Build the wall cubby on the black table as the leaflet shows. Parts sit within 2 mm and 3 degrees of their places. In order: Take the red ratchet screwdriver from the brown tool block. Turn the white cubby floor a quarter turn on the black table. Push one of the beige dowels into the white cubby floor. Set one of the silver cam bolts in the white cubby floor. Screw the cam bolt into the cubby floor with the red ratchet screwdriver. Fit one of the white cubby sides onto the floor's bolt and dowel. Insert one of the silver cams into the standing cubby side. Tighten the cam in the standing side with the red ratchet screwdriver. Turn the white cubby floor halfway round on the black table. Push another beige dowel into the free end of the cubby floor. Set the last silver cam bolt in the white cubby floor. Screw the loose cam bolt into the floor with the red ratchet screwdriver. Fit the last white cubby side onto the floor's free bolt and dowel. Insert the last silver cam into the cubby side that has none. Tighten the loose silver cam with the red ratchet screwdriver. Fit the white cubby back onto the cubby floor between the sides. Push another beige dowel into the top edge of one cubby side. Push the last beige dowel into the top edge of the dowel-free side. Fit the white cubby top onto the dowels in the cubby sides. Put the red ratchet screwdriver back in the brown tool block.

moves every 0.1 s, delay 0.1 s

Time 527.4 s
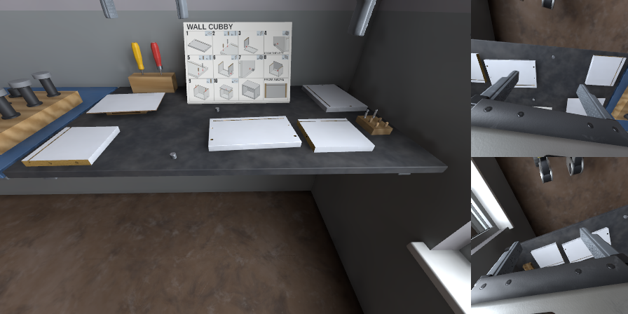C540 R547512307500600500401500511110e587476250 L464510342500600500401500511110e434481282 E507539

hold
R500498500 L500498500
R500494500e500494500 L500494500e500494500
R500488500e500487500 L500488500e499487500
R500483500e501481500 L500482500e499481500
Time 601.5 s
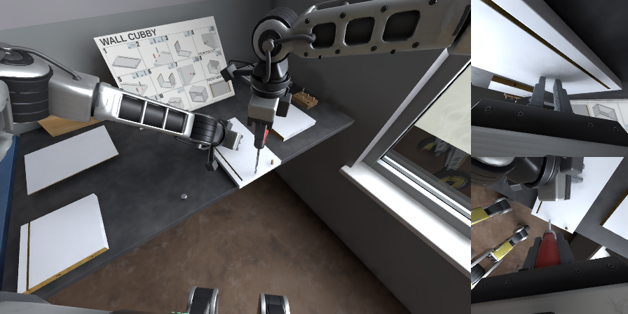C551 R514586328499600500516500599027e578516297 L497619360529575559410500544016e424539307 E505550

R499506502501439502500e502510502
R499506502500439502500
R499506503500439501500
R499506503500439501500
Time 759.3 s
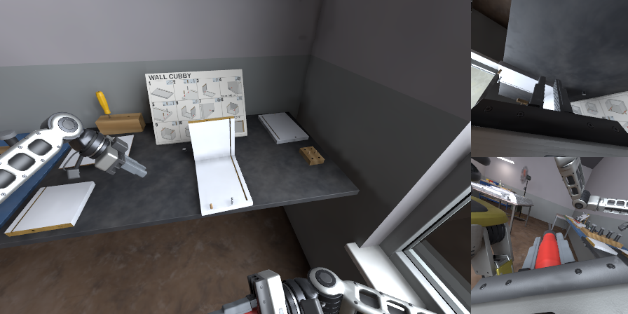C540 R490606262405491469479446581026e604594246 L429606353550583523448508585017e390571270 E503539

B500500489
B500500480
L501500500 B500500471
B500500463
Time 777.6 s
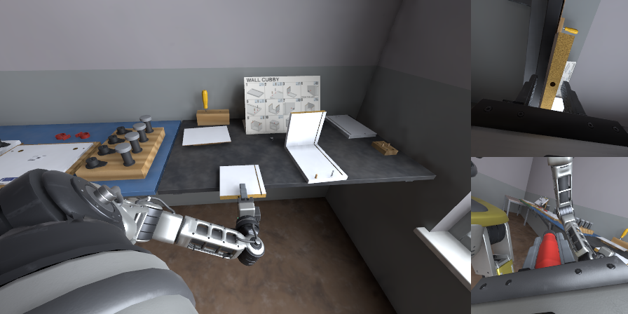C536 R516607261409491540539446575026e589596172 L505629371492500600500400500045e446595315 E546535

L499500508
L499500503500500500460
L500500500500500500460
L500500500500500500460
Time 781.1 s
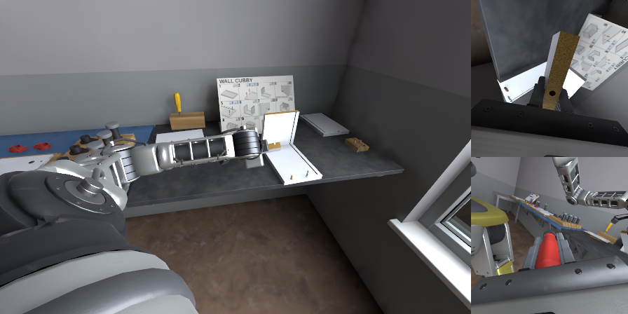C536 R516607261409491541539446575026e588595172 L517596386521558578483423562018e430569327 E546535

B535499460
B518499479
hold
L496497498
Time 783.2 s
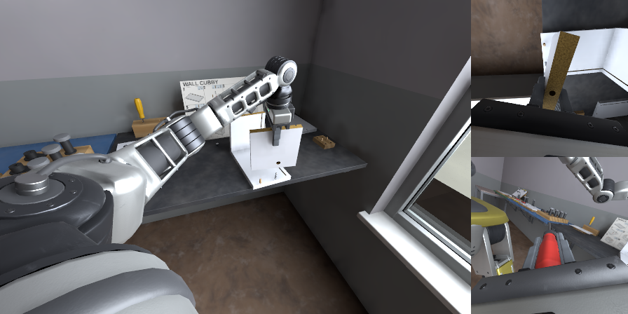C536 R516607261409491540539446575026e589595172 L531585381507599512491488599018e472557340 E546535

L500507508496485502500
L500502503499495501500
hold
hold
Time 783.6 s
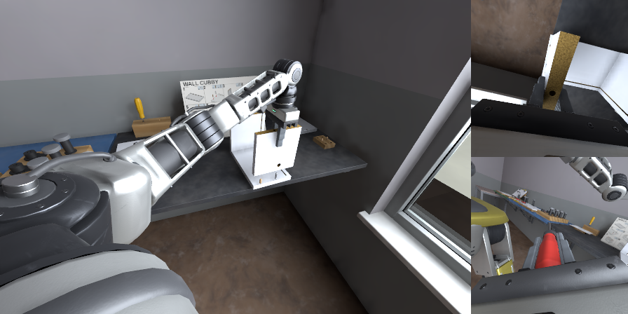C536 R516607261409491540539446575026e589595172 L533588384500600500464500593018e481555339 E546535

hold
hold
L499499499
L498499499
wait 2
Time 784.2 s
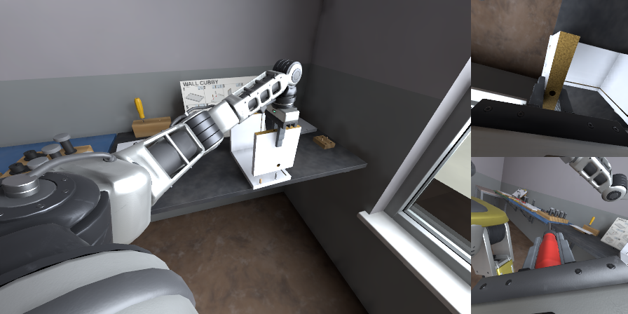C536 R516607261409491540539446575026e589595172 L533588384500600500464499593018e480555339 E546535

hold
L500503497499500500500
L501507495
L501509496
L501507498
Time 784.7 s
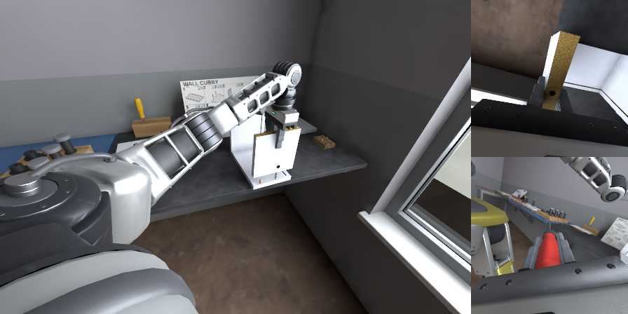C536 R516607261409491540539446575026e589595172 L533589383500600500464500593018e480556339 E546535

L501505499
L500504500
L500504500
L500505500
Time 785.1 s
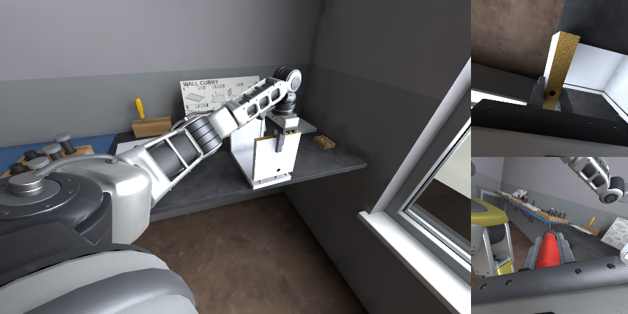C536 R516607261409491540539446575026e589595172 L533592382500600500464500593018e479558339 E546535

L500505500
L500505500
hold
hold
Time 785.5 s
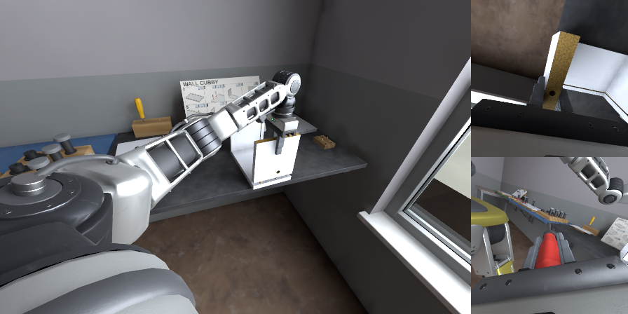C536 R516607261409491540539446575026e589595172 L533594382500600500464500593018e479559339 E546535

hold
hold
L500501500500500500510
hold
hold
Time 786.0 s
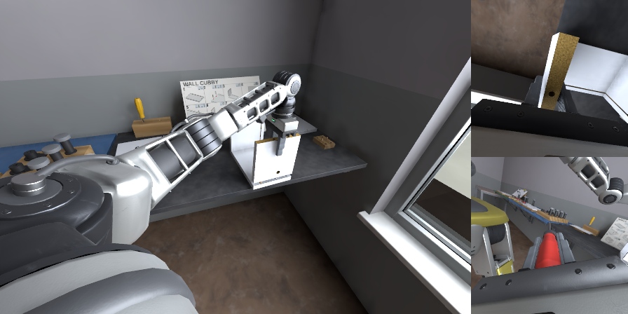C536 R516607261409491540539446575026e589595172 L533595382499600500464500593028e479559339 E546535

hold
L499501499
L496510498
L494520498
L494523498
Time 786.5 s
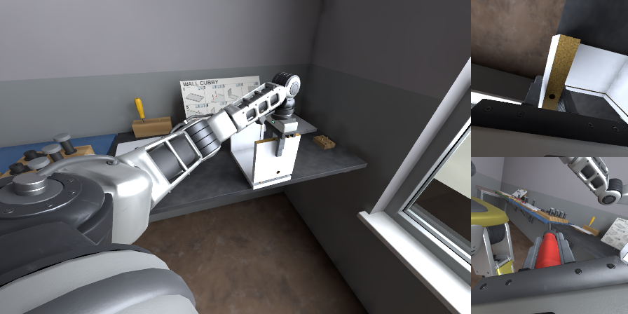C536 R516607261409491540539446575026e589595172 L533596382500600500464500593028e478560339 E546535

L496520499
L497518499
L499518500
L499523500
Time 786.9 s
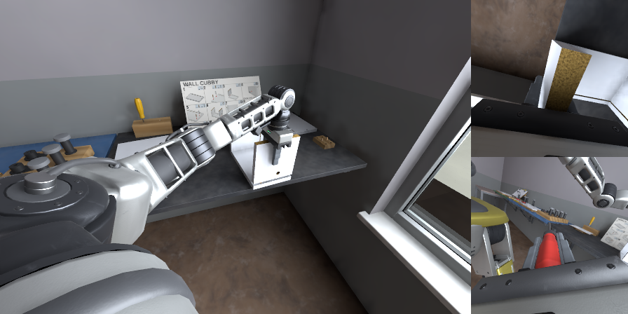C536 R516607261409491540539446575026e589595172 L531604382500600500464500593028e475564338 E546535

L499526499
L499524499
hold
hold
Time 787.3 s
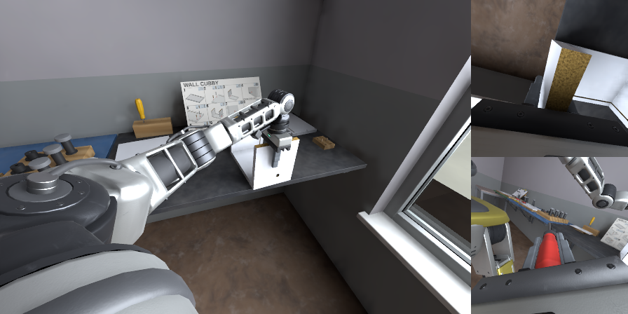C536 R516607261409491540539446575026e590596173 L531606382500600501464499593028e476565338 E546535

L499524499
L499527499
hold
hold
hold
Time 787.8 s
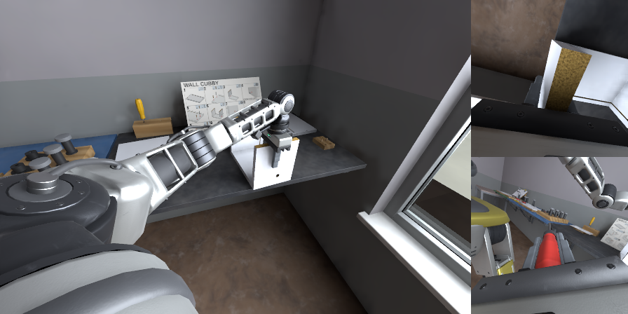C536 R516607261409491540539446575026e590596173 L531606383500600501464499593028e476565339 E546535

L499516499
L499504499
L499487499
L499469500
L501453500e503477506
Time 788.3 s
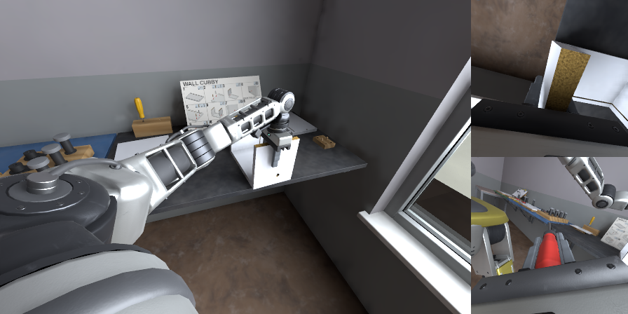C536 R516607261409491540539446575026e589595172 L531606381499600500464500593028e475564338 E546535

L501450501500500499500e502471507
L500455506502500493500e491476507
L499463512505500484500e477488506
L496476517509500473500
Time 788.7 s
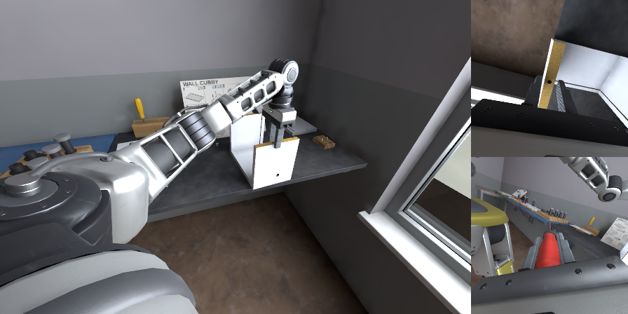C536 R516607261409491540539446575026e589595172 L531585382503600501464500593028e475554341 E546535

L492486517510500466500
L478497507506497470500
L467504496499494479500
L466503489493492495500
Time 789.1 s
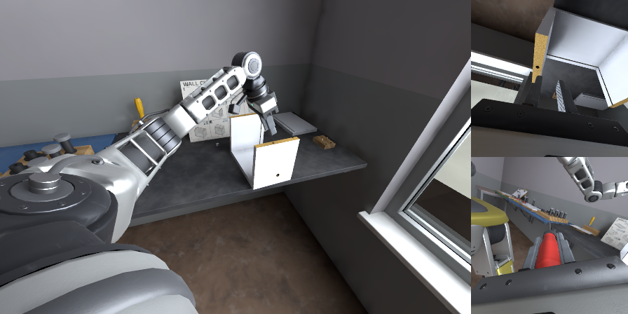C536 R516607261409491540539446575026e589595172 L528578388539591512464503593028e452560339 E546535

L471498488489492507500
L484498491491495508500
L493500497496498504500
hold
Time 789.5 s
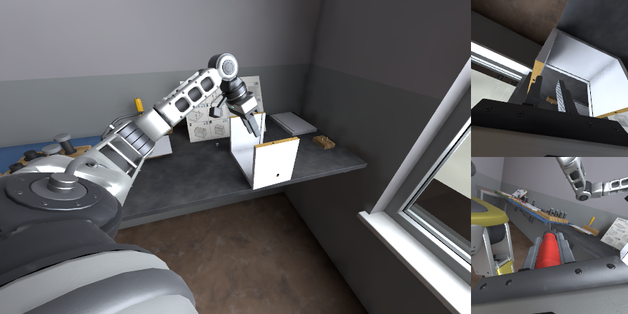C536 R516607261409491540539446575026e589595172 L514578383542590508454514588028e442560337 E546535

hold
hold
hold
L501501500
hold
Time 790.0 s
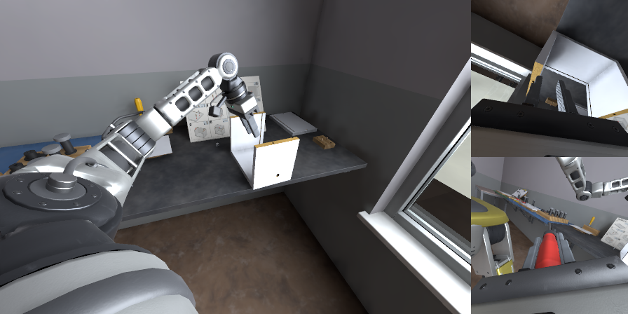C536 R516607261409491540539446575026e589595172 L514578383541591507453514587028e442560337 E546535

hold
hold
B503500501
B513500505
B527500511
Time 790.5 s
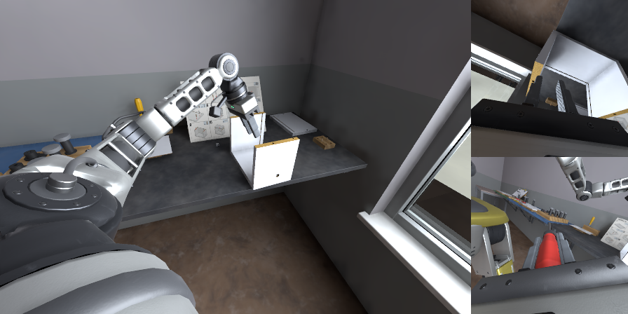C536 R516607261409491540539446575026e589596172 L514578383541591507453514587028e442560337 E546535

B541501516
B552501520
B559501522
L500501500 B562501524
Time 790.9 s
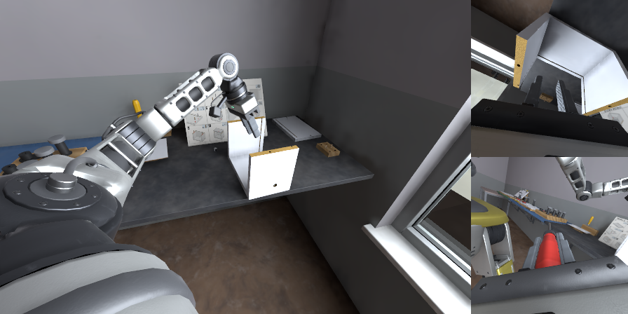C536 R516607261409491541539446575026e587595169 L514578383541591507453514587028e441560335 E546535

B561501523
B556501522
B547501519
L500499499 B536501514
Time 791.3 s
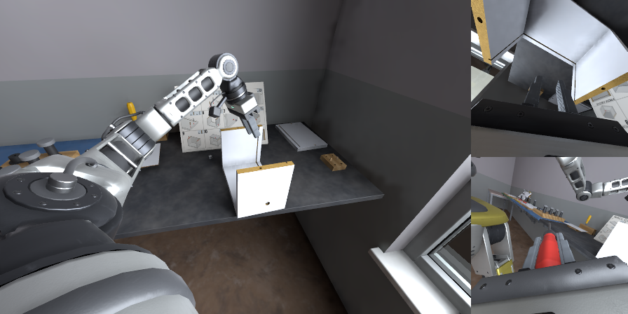C536 R516607261409491540539446575026e587595169 L514579383541591507453514587028e441560335 E546535

B522501508
B509500503
L499499499
hold
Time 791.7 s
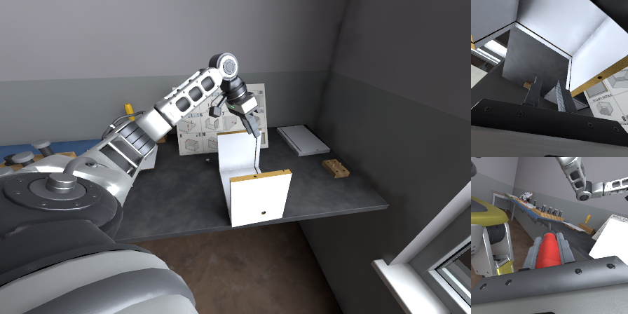C536 R516607261409491540539446575026e589595172 L514579383541591507453514587028e442560337 E546535

hold
hold
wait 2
R500502500 L500503500
R500509500e500509500 L500509500e500509500
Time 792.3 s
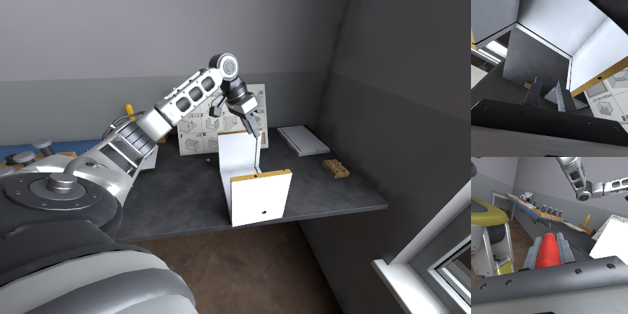C536 R516607261409491540539446575026e589595172 L514578383541591507453514587028e442560337 E546535

R500517500e500518500 L500517500e500518500
R500523500e500523500 L500524500e500523500
R500526500e498524500 L500527500e499523499
R500525500e498523500 L500525500e499523499
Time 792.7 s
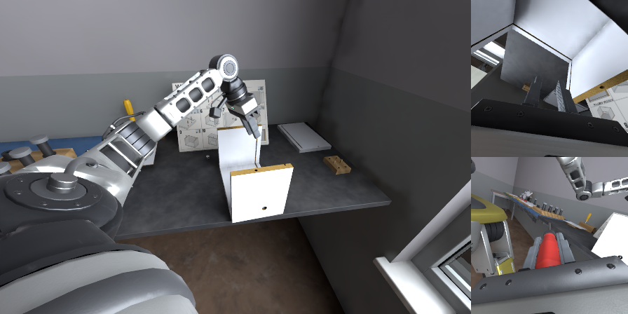C536 R516608261409491540539446575026e589596172 L514579383541591507453514587028e442560337 E546535

R500522500e500521500 L500521500e500521500
R500520500e501520500 L500519500e500520500
R500519500e501520500 L500519500e500520500
R500515500e502519500 L500515500e501519501
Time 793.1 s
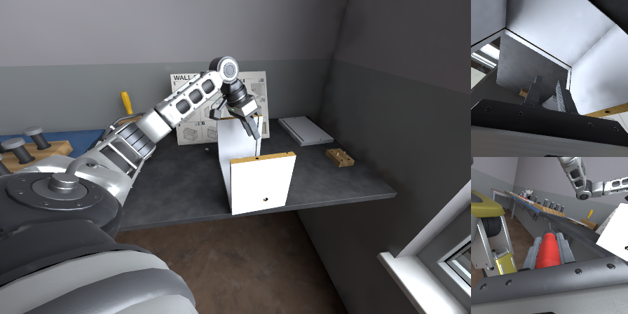C536 R516609261409491540539446575026e589597172 L514580383541591507453514587028e442562336 E546535

R500508500e502512500 L500508500e502513501
hold
R500500500
hold
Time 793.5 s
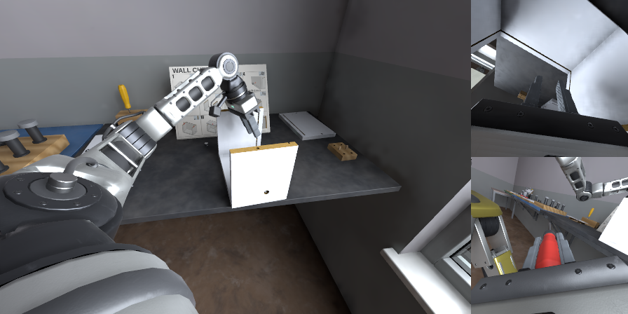C536 R516607261409491540539446575026e589595172 L514578383541591507453514587028e442560337 E546535

hold
L483497495499497500500
L464494491498493501497
L446495494497489502500
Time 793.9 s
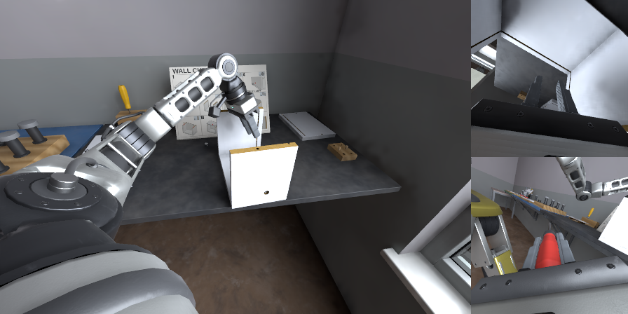C536 R516607261409491540539446575026e589596172 L512578382541591507452515586028e440560336 E546535

L438501500497487502500
L436509511497486503500
L440515521498485504500
L448523534499485506500
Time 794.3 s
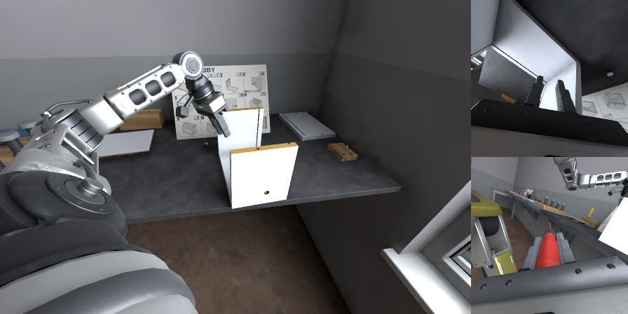C536 R516607261409491540539446575026e589596172 L488578382537592511437516576025e419548327 E546535

L456528544501486507500
L470532551502487507500e527544516
L484532553502488509500e544543522
L500525547503490509500
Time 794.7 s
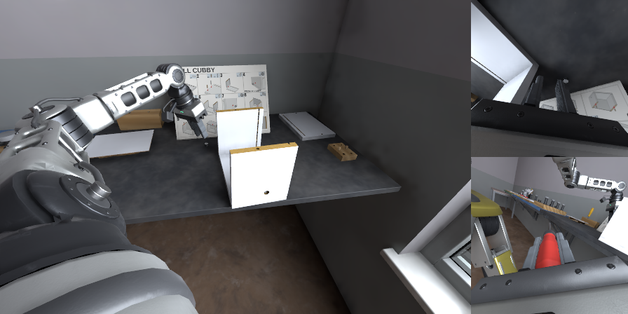C536 R516607261409491540539446575026e589595172 L468589399526595518421510561025e419550327 E546535

L510517537503492507500
L509508521502495504500
hold
hold
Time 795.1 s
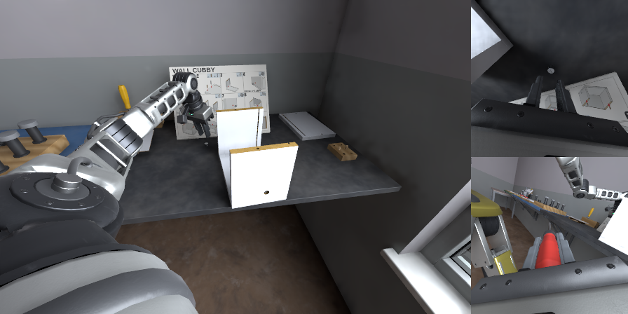C536 R516607261409491540539446575026e589595172 L469597415515596523414501551025e436558335 E546535

hold
L502500500
hold
L502499500
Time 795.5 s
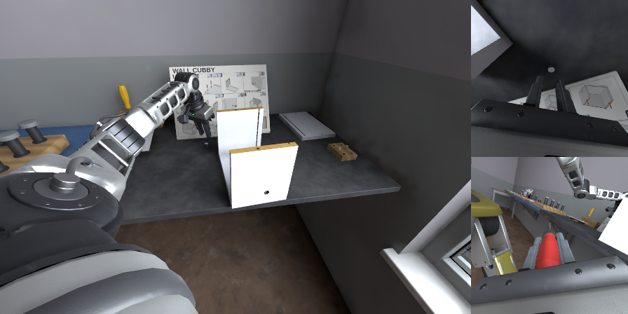C536 R516607261409491540539446575026e589595172 L469597415514596523414500551025e437558336 E546535

hold
hold
hold
L500511500
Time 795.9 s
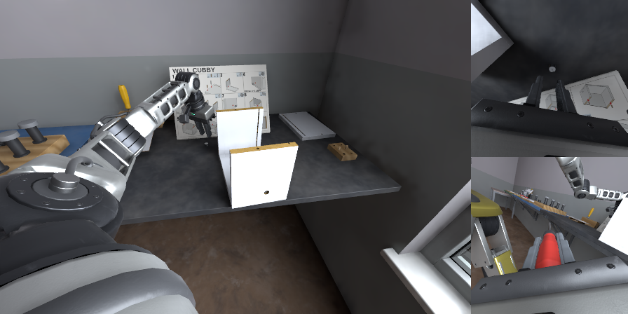C536 R516607261409491540539446575026e589595172 L470597415514596523414500551025e437558336 E546535

L500521500
L499522500
L499516500
L500513500
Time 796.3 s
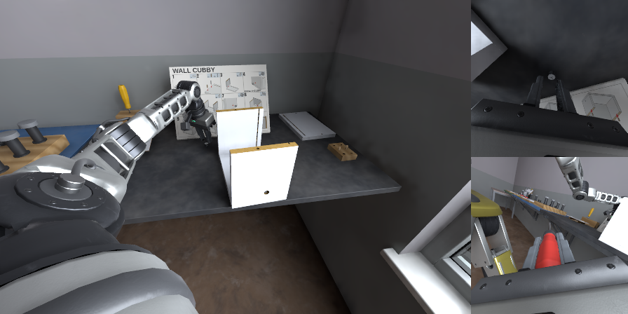C536 R516607261409491540539446575026e589595172 L469604415514596523414500551025e437560335 E546535

L500512500
L500508500
hold
L500500500
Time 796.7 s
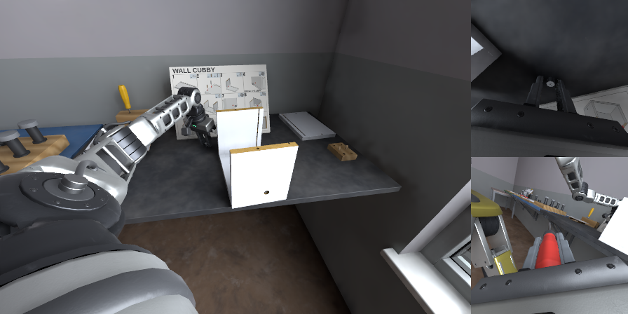C536 R516607261409491540539446575026e589595172 L469608415514596523414500551025e437562334 E546535

L500500500500500501475
hold
L500500500500500500500
hold
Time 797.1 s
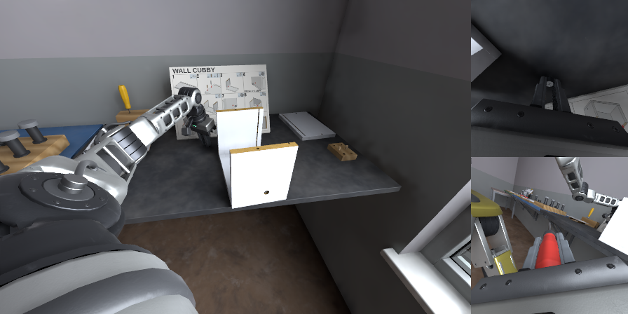C536 R516607261409491540539446575026e589596172 L469608415514596523414500551012e437562335 E546535

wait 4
L499500500
hold
hold
hold
